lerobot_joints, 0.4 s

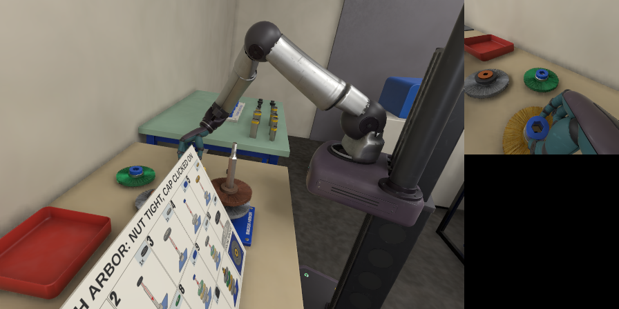R joints -21 62 -37 92 96 69 -93, 564 118 49, -28 37 -88, 80 60 0, 23, tips 16 21 125, 15 73 126, 6 45 63, -10 43 56, -22 42 51. Torso joints 653. Base. Camera 61 796 478, 40 -82 -41, -87 -48 11
{"j1.pos": -21.3, "j2.pos": 61.5, "j3.pos": -37.2, "j4.pos": 91.7, "j5.pos": 95.8, "j6.pos": 69.4, "j7.pos": -93.0, "grip.pos": 24, "thumb_x.pos": 15.9, "thumb_y.pos": 20.9, "thumb_z.pos": 124.6, "index_x.pos": 14.9, "index_y.pos": 72.5, "index_z.pos": 125.7, "middle_x.pos": 6.3, "middle_y.pos": 45.4, "middle_z.pos": 62.8, "ring_x.pos": -10.3, "ring_y.pos": 42.6, "ring_z.pos": 56.0, "little_x.pos": -22.1, "little_y.pos": 42.2, "little_z.pos": 50.7, "t1.pos": 653.5, "forward.pos": 0.0, "left.pos": 0.0, "turn_left.pos": 0.0}

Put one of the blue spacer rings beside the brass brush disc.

{"j1.pos": -21.6, "j2.pos": 63.1, "j3.pos": -37.2, "j4.pos": 91.4, "j5.pos": 97.3, "j6.pos": 69.4, "j7.pos": -94.0, "grip.pos": 8, "thumb_x.pos": 17.0, "thumb_y.pos": 33.4, "thumb_z.pos": 122.5, "index_x.pos": 16.3, "index_y.pos": 60.0, "index_z.pos": 123.4, "middle_x.pos": 6.3, "middle_y.pos": 45.5, "middle_z.pos": 62.8, "ring_x.pos": -10.7, "ring_y.pos": 42.0, "ring_z.pos": 55.8, "little_x.pos": -21.7, "little_y.pos": 42.2, "little_z.pos": 50.5, "t1.pos": 653.9, "forward.pos": -0.1, "left.pos": 0.1, "turn_left.pos": 0.0}
